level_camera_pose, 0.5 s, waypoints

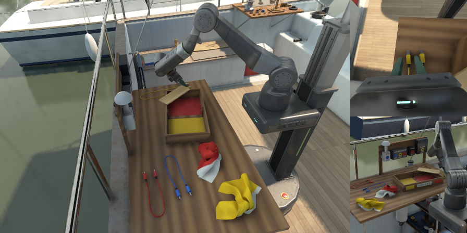R 11 741 1153, 54 82 20, 35 0 -94, 32. Base. Camera 765, -4 66 75, 100 5 0
R503685538554582520535500406032 B500500500

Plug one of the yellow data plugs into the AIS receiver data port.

R503687538554582520534500406000
